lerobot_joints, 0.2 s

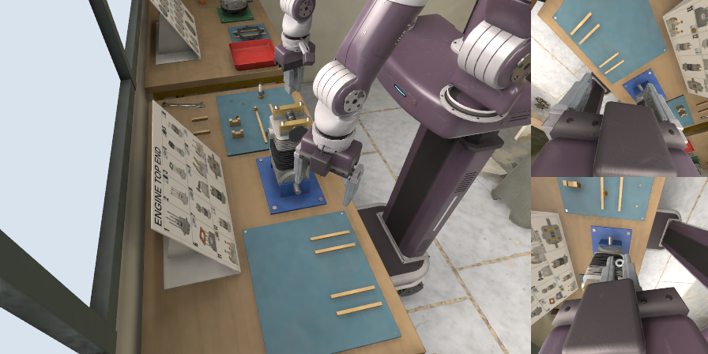R joints -15 16 27 117 -2 20 91, 358 -112 258, 1 -1 -100, -96 -27 -1, 15. L joints 13 15 29 105 0 31 31, 398 268 282, 0 0 -100, 70 -72 0, 94. Torso joints 822. Base. Camera 587 657 787, -12 -65 -75, -98 21 -2
{"right_j1.pos": -15.0, "right_j2.pos": 15.7, "right_j3.pos": 27.1, "right_j4.pos": 116.5, "right_j5.pos": -2.3, "right_j6.pos": 20.2, "right_j7.pos": 91.2, "right_grip.pos": 16, "left_j1.pos": 13.2, "left_j2.pos": 14.9, "left_j3.pos": 29.2, "left_j4.pos": 104.9, "left_j5.pos": 0.0, "left_j6.pos": 30.7, "left_j7.pos": 30.9, "left_grip.pos": 100, "t1.pos": 822.5, "forward.pos": 0.0, "left.pos": 0.0, "turn_left.pos": 0.0}

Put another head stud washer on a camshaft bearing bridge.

{"right_j1.pos": -21.5, "right_j2.pos": 13.6, "right_j3.pos": 23.4, "right_j4.pos": 115.0, "right_j5.pos": 0.6, "right_j6.pos": 28.0, "right_j7.pos": 99.5, "right_grip.pos": 14, "left_j1.pos": 13.2, "left_j2.pos": 14.9, "left_j3.pos": 29.2, "left_j4.pos": 104.9, "left_j5.pos": 0.1, "left_j6.pos": 30.7, "left_j7.pos": 30.8, "left_grip.pos": 100, "t1.pos": 822.5, "forward.pos": -0.1, "left.pos": 0.0, "turn_left.pos": 0.0}
